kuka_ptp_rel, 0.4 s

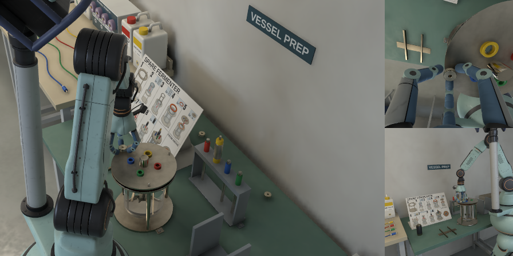R joints -51 13 125 -6 39 163, 237 295 1014, 0 0 -100, -30 -95 0, 28, tips 0 -21 146, 20 11 147, -18 12 146. Torso joints 314. Base. Camera -243 -690 2036, 47 60 -65, 83 -55 8

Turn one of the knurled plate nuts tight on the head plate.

PTP_REL {A1 -0.02, A2 -0.01, A3 0.00, A4 -0.04, A5 0.01, A6 -11.93}
GRIP(32.2)
SET_thumb({thumb_x 0.0, thumb_y -1.7, thumb_z 1.0})
SET_middle({middle_x -1.6, middle_y -0.1, middle_z 0.0})
